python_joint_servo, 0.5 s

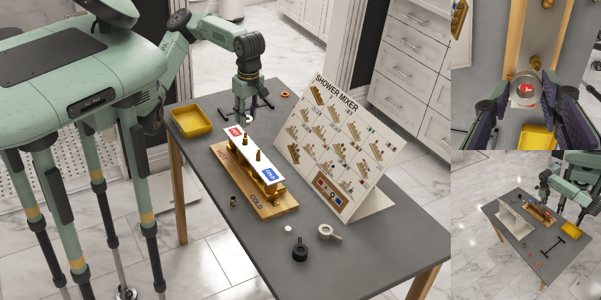R joints -28 112 61 125 56 99 -5, 468 -219 198, 1 0 -100, -99 17 -1, 36. Torso joints 618. Base. Camera -396 -980 1022, 55 54 -64, 70 -71 0
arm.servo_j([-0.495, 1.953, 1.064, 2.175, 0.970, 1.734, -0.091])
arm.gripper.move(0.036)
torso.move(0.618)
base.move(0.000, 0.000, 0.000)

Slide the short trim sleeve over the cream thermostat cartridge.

arm.servo_j([-0.455, 1.925, 1.125, 2.250, 1.022, 1.668, -0.105])
arm.gripper.move(0.031)
